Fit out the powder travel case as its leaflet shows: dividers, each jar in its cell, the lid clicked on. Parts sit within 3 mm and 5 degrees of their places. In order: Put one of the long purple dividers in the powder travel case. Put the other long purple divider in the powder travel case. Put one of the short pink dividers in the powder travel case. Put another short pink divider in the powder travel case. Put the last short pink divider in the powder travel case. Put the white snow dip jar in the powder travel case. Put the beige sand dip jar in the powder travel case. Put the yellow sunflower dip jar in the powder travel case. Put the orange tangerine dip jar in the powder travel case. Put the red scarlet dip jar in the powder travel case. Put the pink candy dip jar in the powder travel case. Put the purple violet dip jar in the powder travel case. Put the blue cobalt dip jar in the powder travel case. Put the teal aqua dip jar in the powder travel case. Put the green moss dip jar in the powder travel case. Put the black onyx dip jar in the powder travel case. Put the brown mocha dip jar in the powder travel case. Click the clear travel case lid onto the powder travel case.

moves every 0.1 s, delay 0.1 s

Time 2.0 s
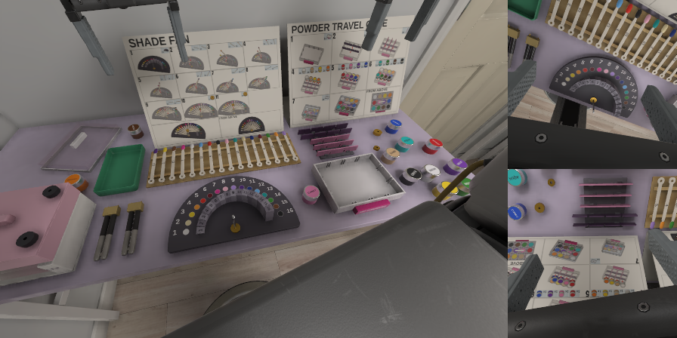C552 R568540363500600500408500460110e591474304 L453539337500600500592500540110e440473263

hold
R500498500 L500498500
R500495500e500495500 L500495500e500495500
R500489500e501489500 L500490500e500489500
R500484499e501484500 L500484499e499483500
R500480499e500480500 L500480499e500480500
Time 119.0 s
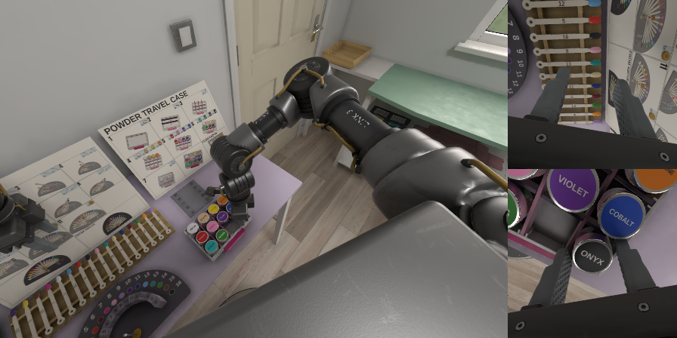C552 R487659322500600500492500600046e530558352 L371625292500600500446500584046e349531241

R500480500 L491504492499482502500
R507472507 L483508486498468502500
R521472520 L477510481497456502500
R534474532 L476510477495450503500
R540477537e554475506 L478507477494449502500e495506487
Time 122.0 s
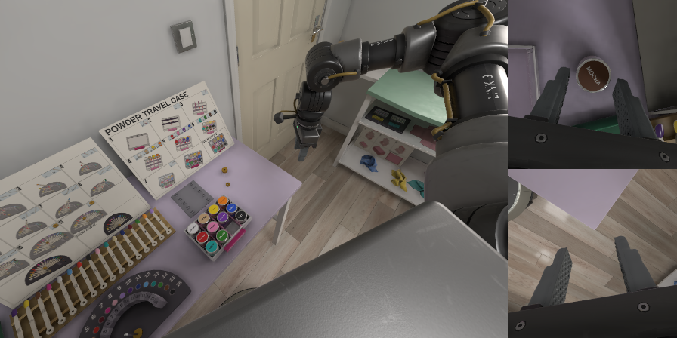C552 R537625365500600500492500600046e590532347 L305656259491597523593500536046e342557200

hold
hold
R500500501
hold
hold
hold
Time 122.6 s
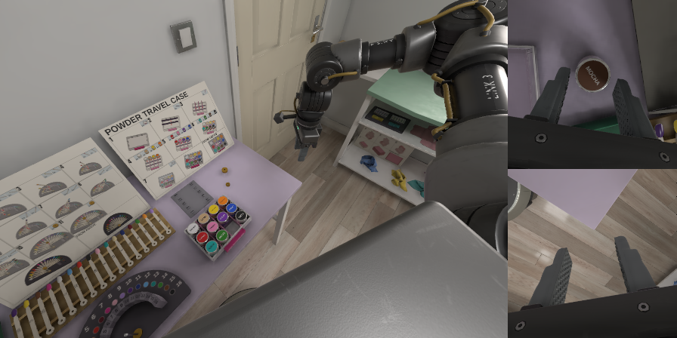C552 R537625365500600500492500600046e590532347 L305656259491597523593500536046e342557199

L500501502500513500500
L499502503500526500500
L499503502500529500500
L499503501500526500500e500498512
L500503501500520500500
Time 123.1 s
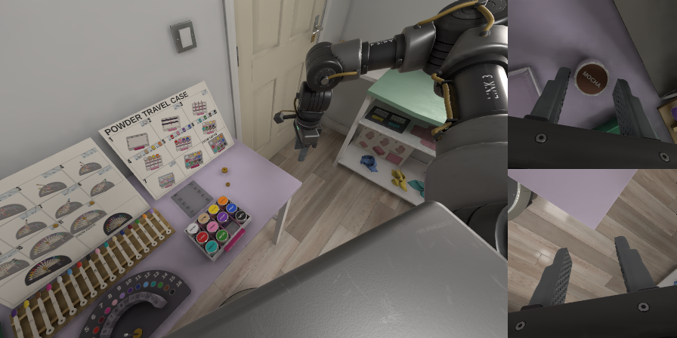C552 R537625365500600500492500600046e590532347 L305657260500597524600500503046e342557202

L500503501500515501500
L501506501500508500500
L500509500500503500500
L500509500
L500508499500500500482
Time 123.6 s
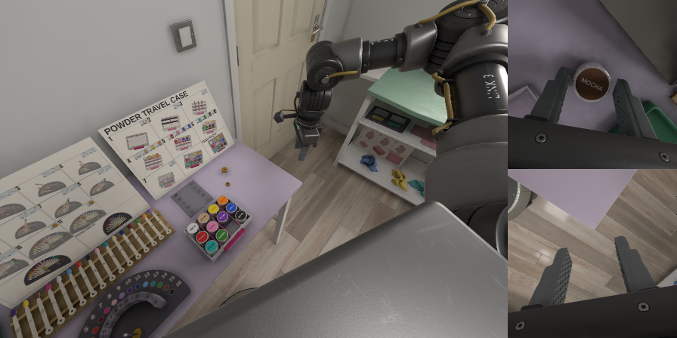C552 R537625365500600500492500600046e590532347 L305660260504597524599500484046e341557207

hold
hold
hold
L500498500
L500486500
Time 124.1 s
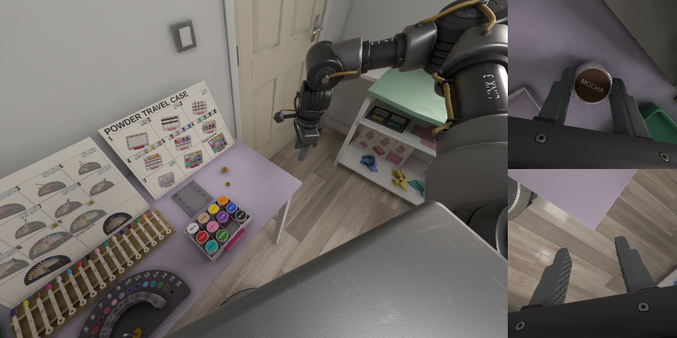C552 R537625365500600500492500600046e590532347 L305661260504597524599500485037e341558208

L502472500
L508458498500502500500
L517450496500504500500
L532451494500508500500
L546460494500512499500
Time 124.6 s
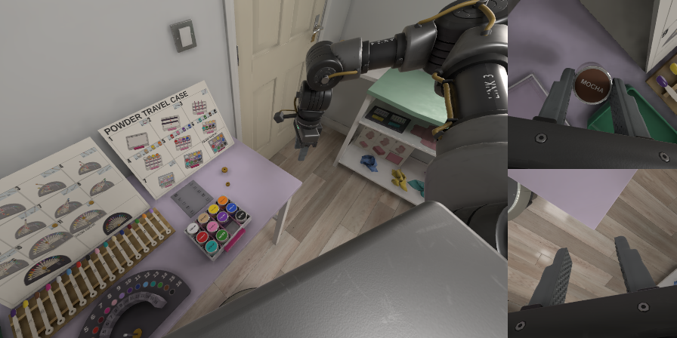C552 R537625365500600500492500600046e590532347 L310642259504597524598501481037e342552199

L557474498500515499500
L563486504499515499500
L565494511499515499500
Re499500500 L564498518500514499500e498494511
L564500524500514499500
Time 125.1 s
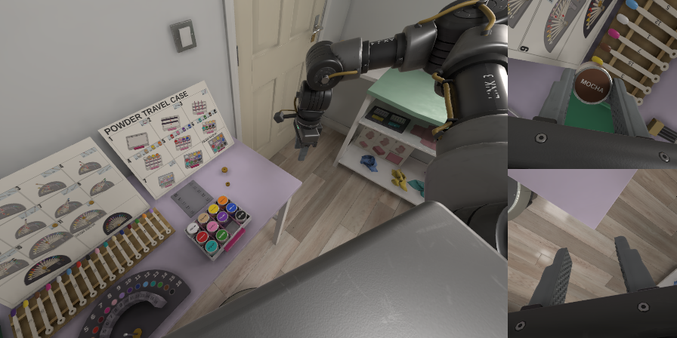C552 R537625365500600500492500600046e590532347 L340632261510597522590501456037e344550187

L563500528500513499500
L561500530500513499500
L560500533500513499500e497490552
L558500534500513499500e501489560
L559499535500513499500
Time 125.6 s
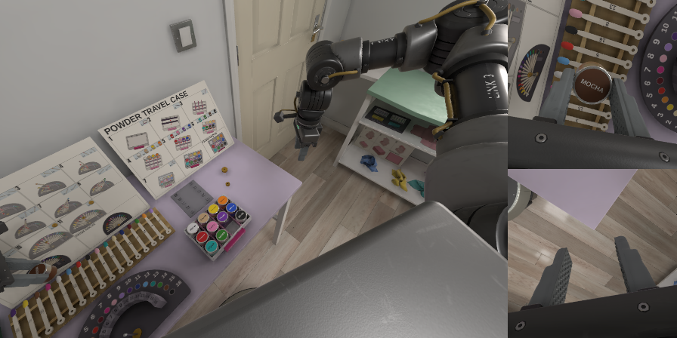C552 R537625365500600500492500600046e590531347 L372632276515597519577500437037e341545206

L558500535500513500500
L557500534500513500500
L558501533500514499500e520496567
L558502533501514499500e526496566
L558505531500513500500
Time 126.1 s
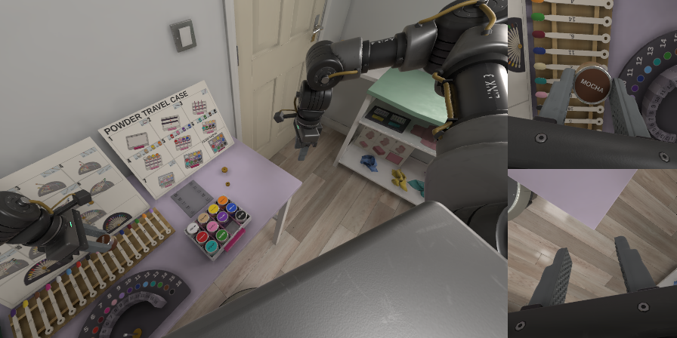C552 R537625365500600500492500600046e590532347 L402633294519597514559500420037e347542241

L559506529500513500500
L560507527500513500500
L560508524501513500500e543506553
L561509521501513499500e546508548
L563511518501513499500e550508545
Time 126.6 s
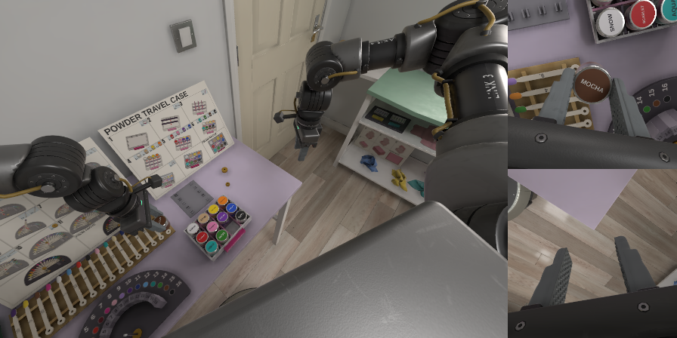C552 R537625365500600500492500600046e590532347 L434637309522597509538500408037e367544273

L562513513500513500500e550511540
L564514510500513500500e554513537
L563514505500512500500
L561514501501511500500
L549514498501509500500
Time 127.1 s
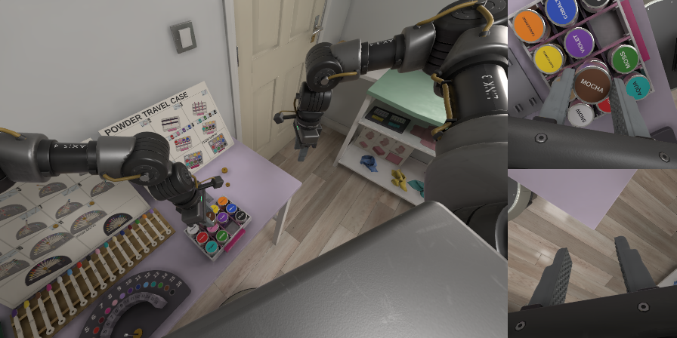C552 R537626365500600500492500600046e590532347 L467645314523597503516500401037e395551294

L535512498501507499500
L517507499
hold
L499500500500500500500
hold
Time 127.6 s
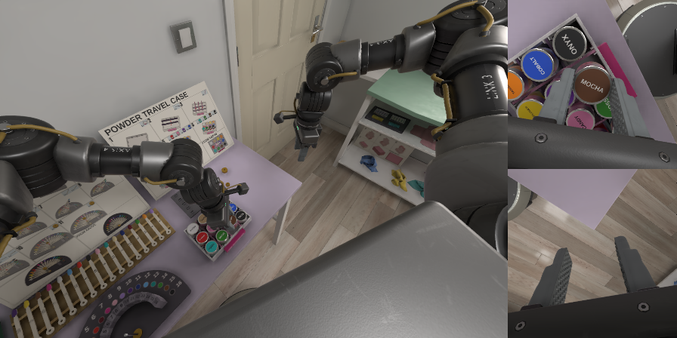C552 R537626365500600500492500600046e590532347 L480649314524597503508501400037e409556299

L500501500
L501509500
L500517499
L500519499
L500517500e502510500
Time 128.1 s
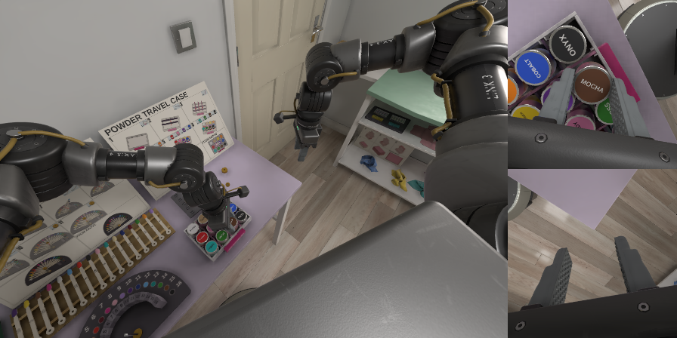C552 R537626365500600500492500600046e590532347 L480654314524597502508500400037e409559299

L500513500e504506501
L500510500
hold
hold
hold
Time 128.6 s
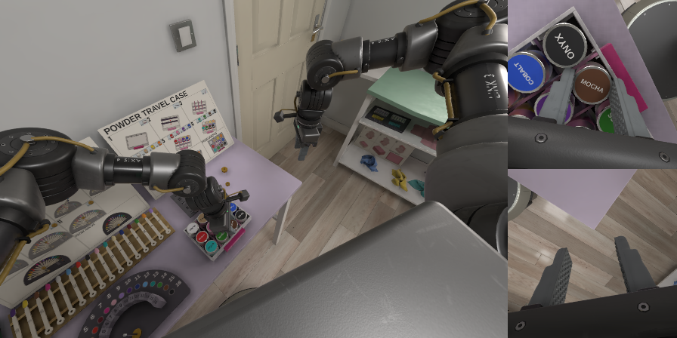C552 R537624365500600500492500600046e590532347 L480658314524597502508500400037e410562299

hold
L500501499499500500510
L500501499499500500509
L500501500500500500500
hold
L500500500
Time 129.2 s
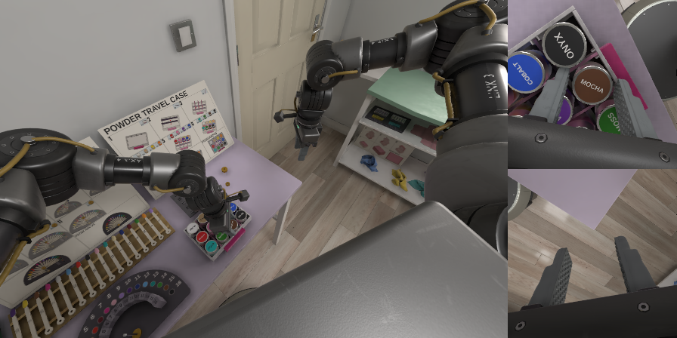C552 R537625365500600500492500600046e590532347 L480658314524597502508500400046e410562299

hold
L500493499
L500481500
L487475498500497501500
L465479494500491502500
L447485490499485503497
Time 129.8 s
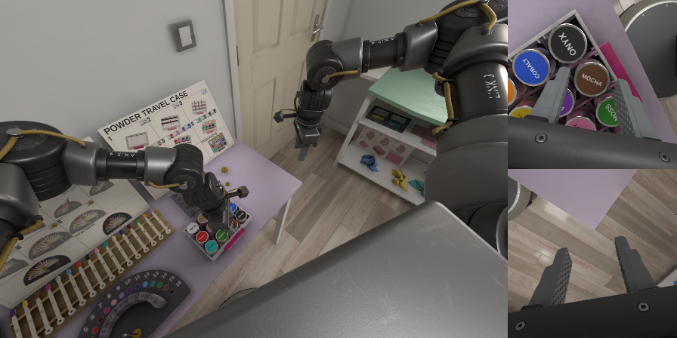C552 R537625365500600500492500600046e590532347 L478652313524597502510500400046e408557299

L437489488499483504500e453484480
L433489486498482504500e452483476
L434488485498482504500e452482471
L437488484498482504500
L435490482498482505500
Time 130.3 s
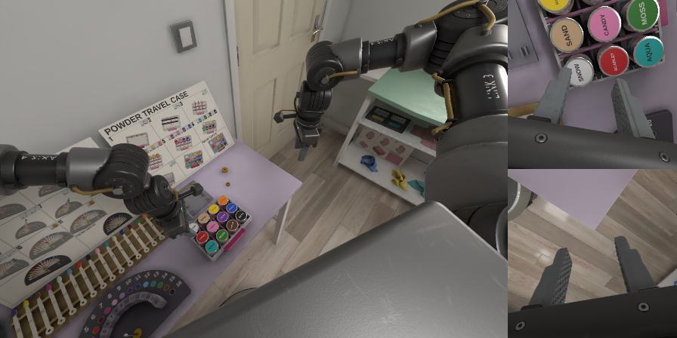C552 R537625365500600500492500600046e590532347 L447645307516598507539500408043e383550287

L434490481497482504497
L436491480497482504500e461488459
L436492479497482504500e466487458
L437494478497482504500e466489454
L438495477496482503500e470494453
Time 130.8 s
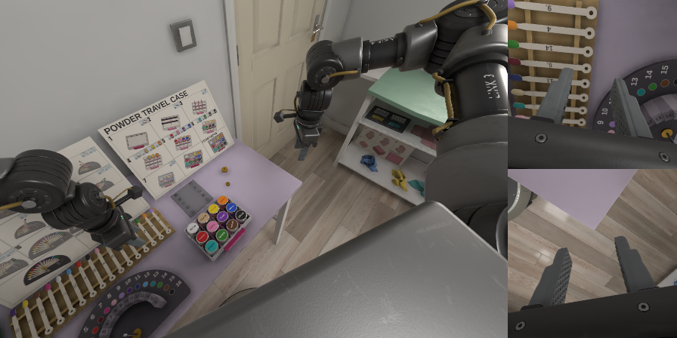C552 R537625365500600500492500600046e590532347 L412640297507600506567500426040e361542266

L438496476496482503500e473495452
L437497475497481503497e476496450
L438498474497481502500e479498449
L439500472497482501500e483501450
L440500472498482501500e486503451
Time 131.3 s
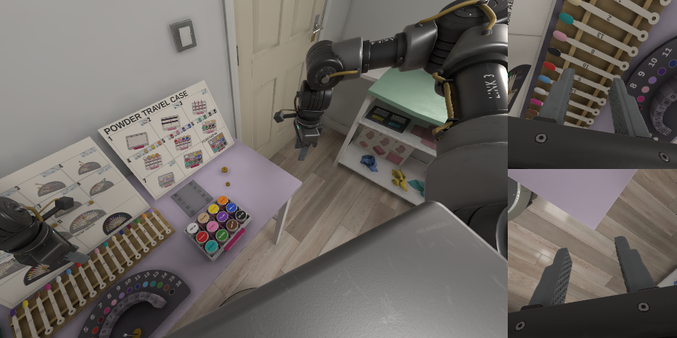C552 R537625365500600500492500600046e590532347 L379638284501600502588500453037e347540239

L440502471499481501497e489505451
L440503469500481501500e493506455
L442504469500482501500
L442504469500482501500
L442507467500482501500
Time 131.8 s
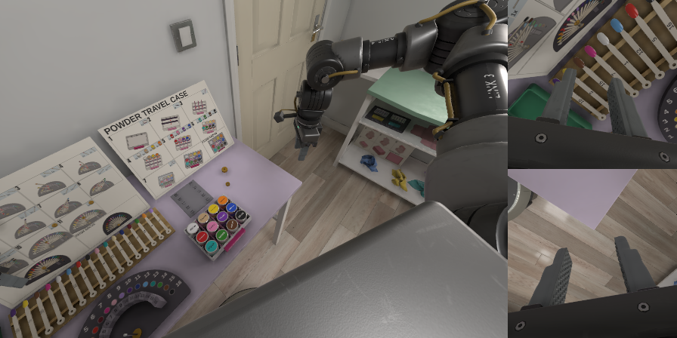C552 R537625365500600500492500600046e590532347 L348639269500600500599500485034e342543214

L443508466500482501500
L444510466500482501497
L444511465500482501500
L445511465500482501500
L446512464499482501500
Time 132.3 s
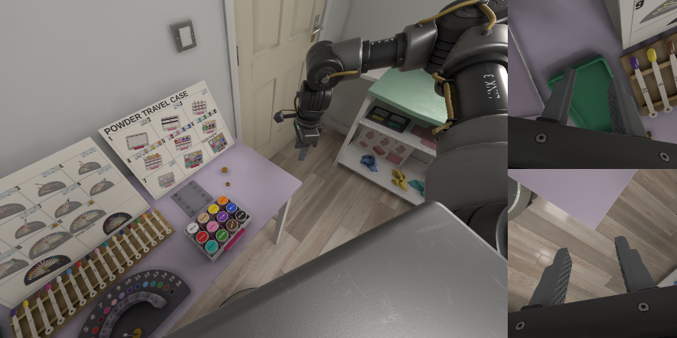C552 R537625365500600500492500600046e590532347 L317644251500600500598500518032e342548201

L448514464499482501500
L448516463500482501500
L453515466500484501497
L463512474500488501500
L477507486500493501500
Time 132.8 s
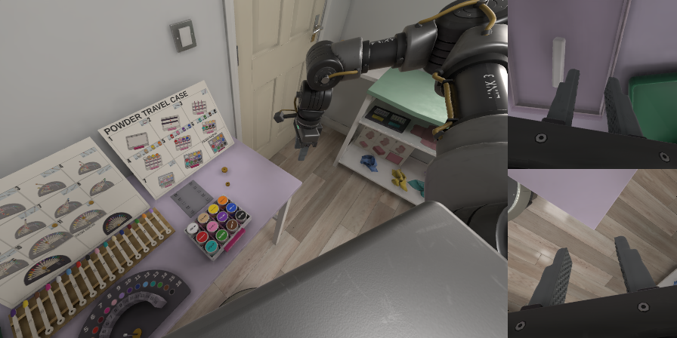C552 R537625365500600500492500600046e590532347 L290651231500600500587500549028e341555207

L489503494
hold
hold
hold
hold
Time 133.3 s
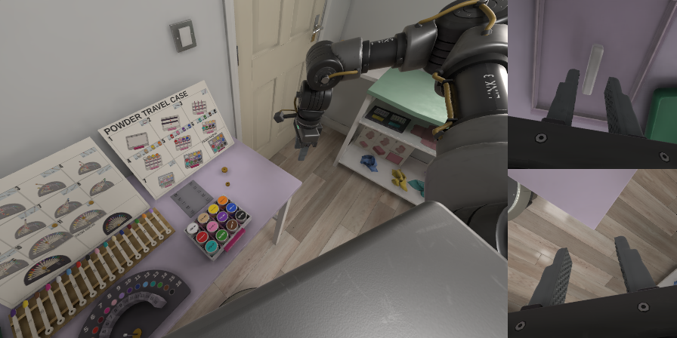C552 R537625365500600500492500600046e590532347 L284653227500600500584500554028e341559213

hold
L501500501
L501500501
hold
hold
L499512500
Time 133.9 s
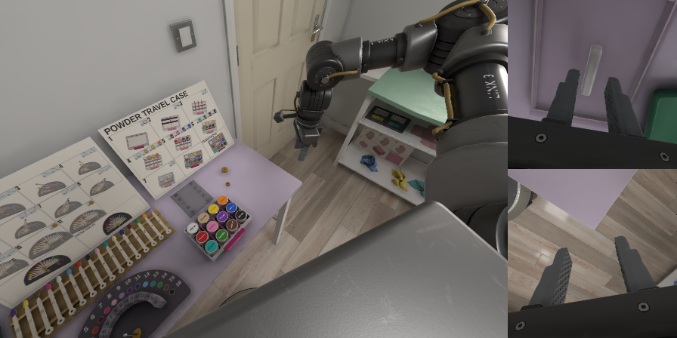C552 R537625365500600500492500600046e590532347 L284653227500600500584500554028e342559212

L499521499500501500500
L499520499
R500500500 L499511499500500500472
L500504500
hold
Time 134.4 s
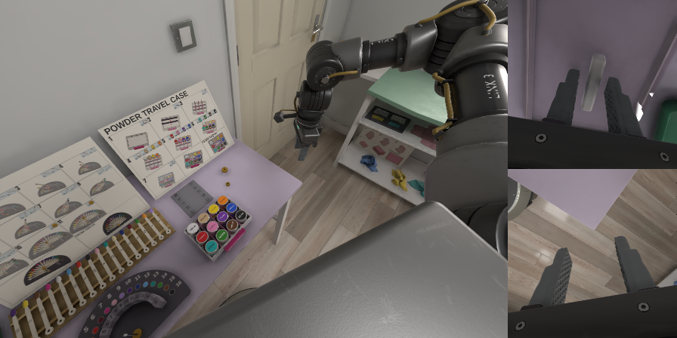C552 R537625365500600500492500600046e590532347 L284660227500600500584500553028e343565216

hold
hold
hold
L500497500
L500485500
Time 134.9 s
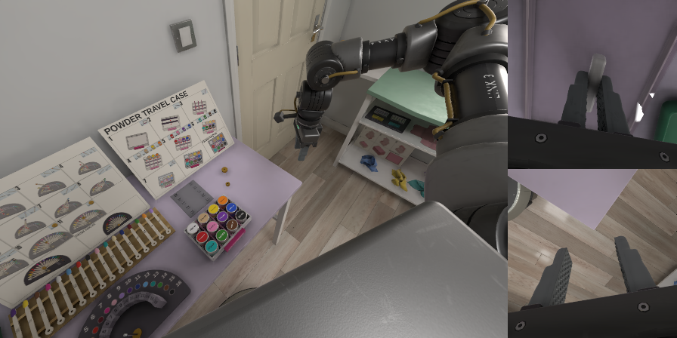C552 R537625365500600500492500600046e590532347 L284660227500600500584500554011e343566216

L502471499
L513459497500503500500
L526455494500507500500
L540461495500510499500
L550469498500511499500
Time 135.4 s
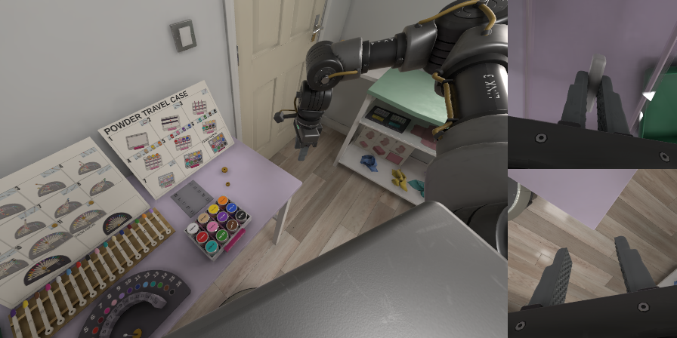C552 R537625365500600500492500600046e590532347 L291643225499600500588501548011e341553201

L556475507500512499500
L559476516500512499500
L547481517500509499500
L528488512500505499500
L516494509500503498500e500498501
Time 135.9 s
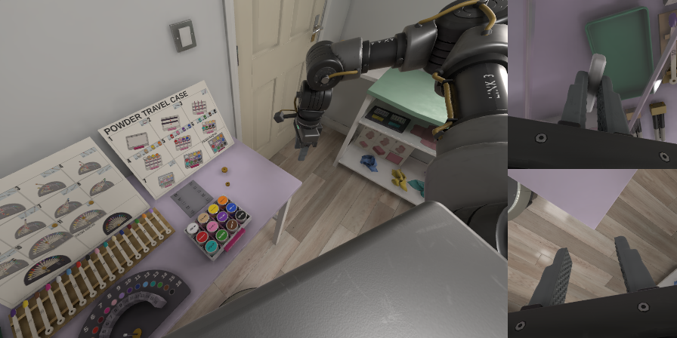C552 R537625365500600500492500600046e590532347 L316631230499600500595501531011e345551179

L512496508500503499500e500497502
L512496508500503500500
L513495507500502500500
L513494508500502499500e500495502
Re500500499 L513494508500503499500e499491504
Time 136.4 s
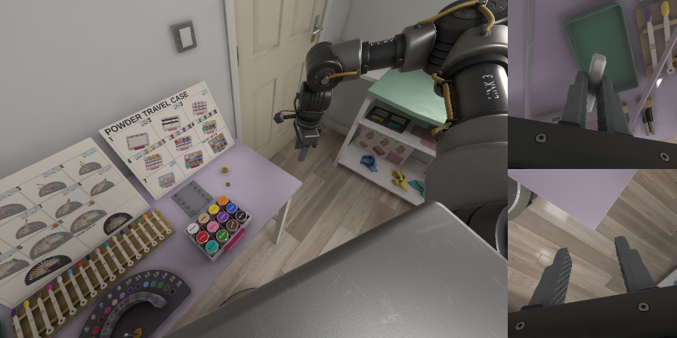C552 R537625365500600500492500600046e590532347 L323629234499600500596500527011e346550180

L512495507e500492504
L521492515500504500500
L538489527500508500500
L550489538500510500500e494482530
L554493544500511500500
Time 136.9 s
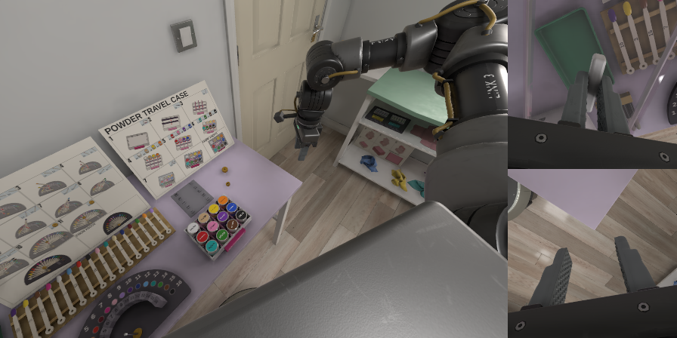C552 R537625365500600500492500600046e590532347 L337625244499600500598501517011e345544185

L553500545500511499500
L552503546501512499500
L552506545501512499500
L553508545500511499500
L554509545500511499500
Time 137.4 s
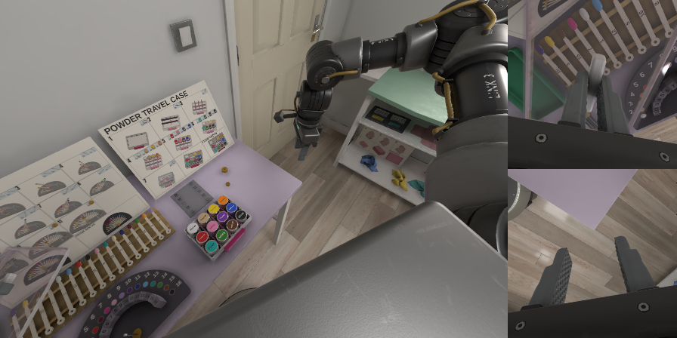C552 R537625365500600500492500600046e590532347 L364626267499600500600501497011e343533212

L554509545501511499500
L555510544501512499500
L556510542501512499500
L557510540500512500500
L558510538500511500500
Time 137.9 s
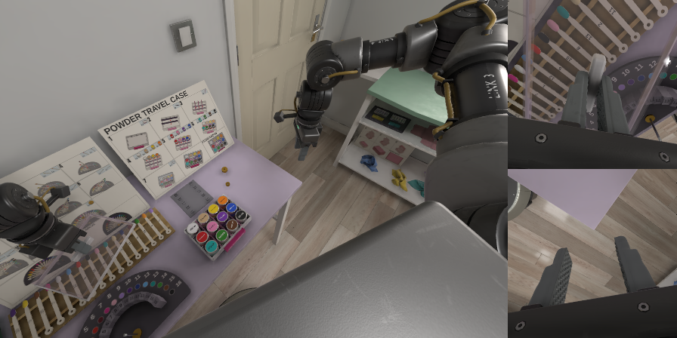C552 R537625365500600500492500600046e590532347 L392631289500600500597500477011e352532249

L559510535500511499500e541507558
L561510533501512499500e545508554
L561509530501512500500e547508549
L562510527501511500500e551510545
L564511524500511499500e553511540
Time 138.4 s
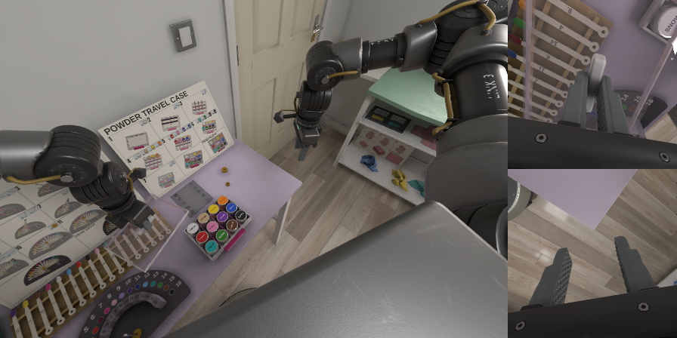C552 R537625365500600500492500600046e590532347 L423637307499600500590500457011e375536279

L565513521500511499500e556512536
L564514516501511500500
L565514512501511500500
L558514508501510500500
L544513505500507500500
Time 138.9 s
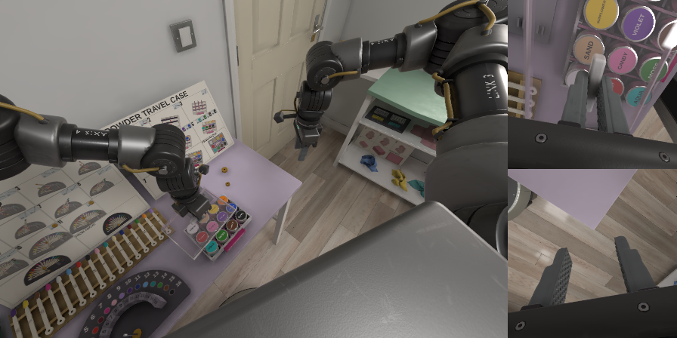C552 R537625365500600500492500600046e590532347 L458644316500600500580500439011e405544298

L526510502500504500500
L510505500
hold
hold
L500499500
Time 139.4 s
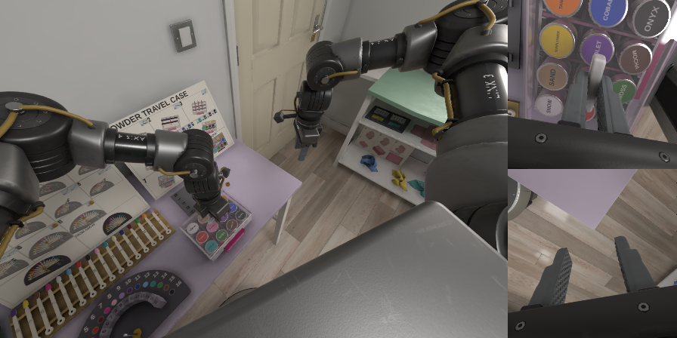C552 R537625365500600500492500600046e590532347 L467648317500600500576500435011e417548301

L500502500e502499500
L500507500e501502501
L500510500e501506501
L500509500
L500508499
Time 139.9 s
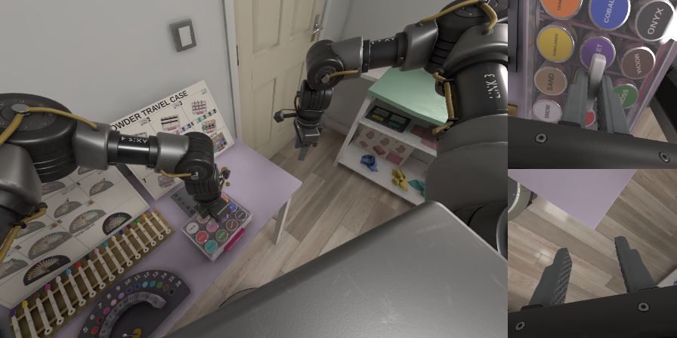C552 R537624365500600500492500600046e590531347 L467650317500600500576500435011e418549302

L500505500
L500504500
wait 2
L500501500500500500500
hold
L500502500
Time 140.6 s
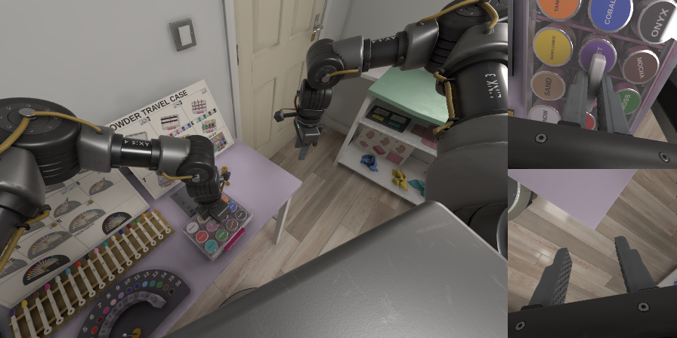C552 R537624365500600500492500600046e590531347 L467652317500600500576500435011e418551302

L500506500
L500509500
L500512500
L500514500
hold
L500510500
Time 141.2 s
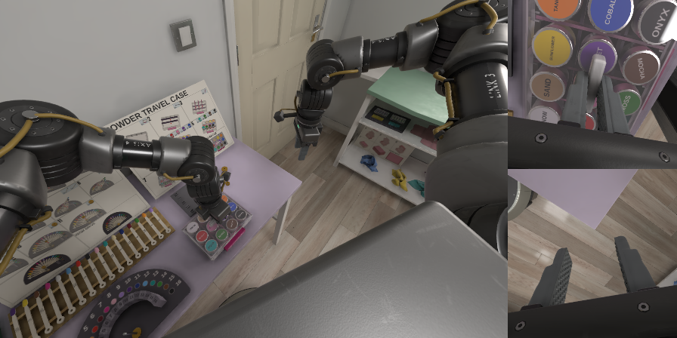C552 R537624365500600500492500600046e590531348 L467653318500600500576500436011e418552303

L499503500
L499499500
L499496500
L500495500
L500494500
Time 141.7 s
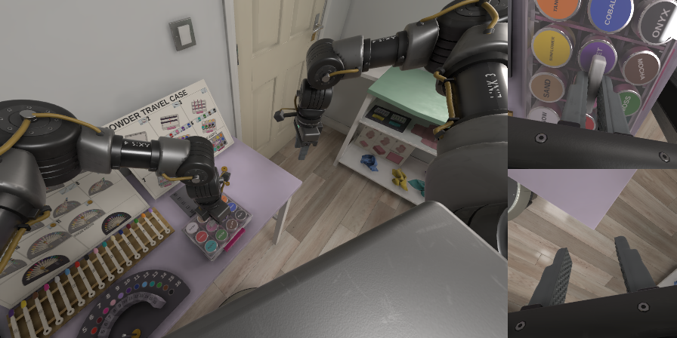C552 R537624365500600500492500600046e590531347 L467653316500600500576500435011e418551301

hold
hold
hold
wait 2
L500496499500500499529
hold
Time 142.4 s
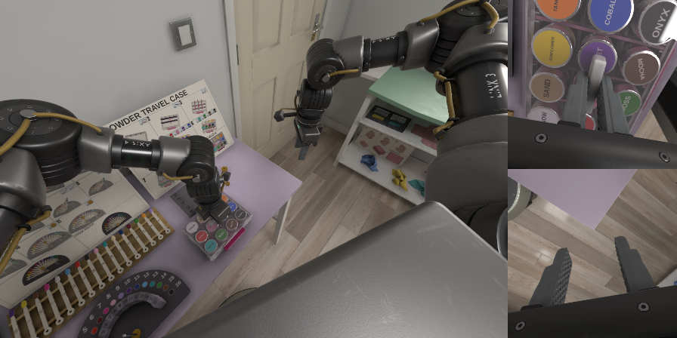C552 R537624365500600500492500600046e590531347 L467653317500600500576500435011e418551301

hold
hold
hold
hold
L500494500
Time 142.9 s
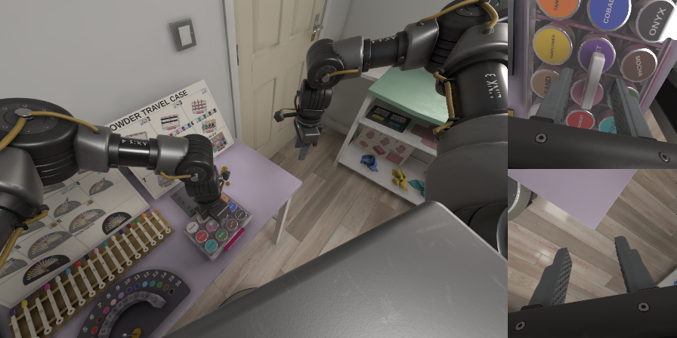C552 R537624365500600500492500600046e590531347 L467652317500600500576500435040e417551301

L500481499
L489470498500500500510e488473496
L469464495
L452462492500500500523
L444461490
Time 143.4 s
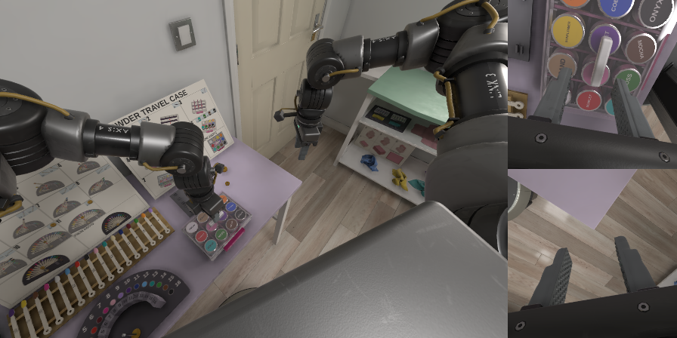C552 R537624365500600500492500600046e589531347 L461641316500600500576500435049e410541299

L447466490500500500506
L458472492e463475477
L473482495e479482485
L488491498e492490493
Le499500499
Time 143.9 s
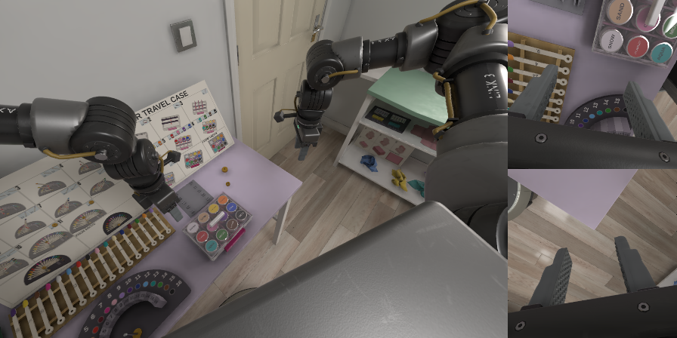C552 R537625365500600500492500600046e590532347 L439626312501600501576500436069e389528288

hold
hold
hold
hold
hold
